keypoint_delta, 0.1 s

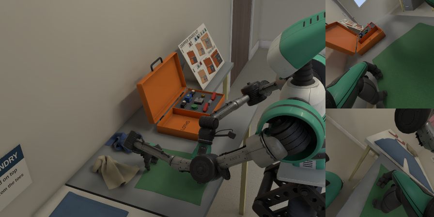R 106 1018 1146, 0 100 0, -40 0 -92, 38, tips 14 20 124, 23 73 125, 6 73 125, -10 40 66, -22 39 60. L -115 1020 1245, 0 100 1, -41 0 -91, 38, tips 15 -20 124, 24 -73 125, 7 -73 125, -10 -40 66, -21 -39 60. Base. Camera 1838, -3 51 86, 100 6 0

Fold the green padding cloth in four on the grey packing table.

R500501500502499505498499496t500500500i500500500m500500500r500500500l500500500 L500500500497501496501501504t500500500i500500500m500500500r500500500l499500500 B500500500
